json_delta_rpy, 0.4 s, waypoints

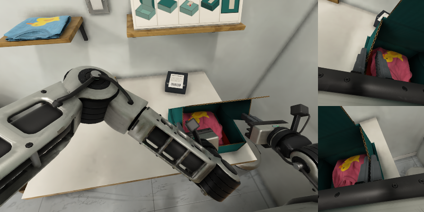R 349 -354 956, 88 -2 -47, -4 -100 -4, 2. L 346 -126 954, 88 3 -47, 6 -100 5, 21. Base. Head -8 50. Camera 116 -10 1347, 64 -9 -77, -14 -99 0

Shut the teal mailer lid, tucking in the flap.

{"right": {"position": {"x": -0.2, "y": -0.3, "z": -0.7}, "rotation": {"roll": 0.2, "pitch": 0.2, "yaw": -0.2}, "grip": 0.03}, "left": {"position": {"x": -9.2, "y": 2.0, "z": 5.4}, "rotation": {"roll": 0.0, "pitch": 0.0, "yaw": -4.3}}}
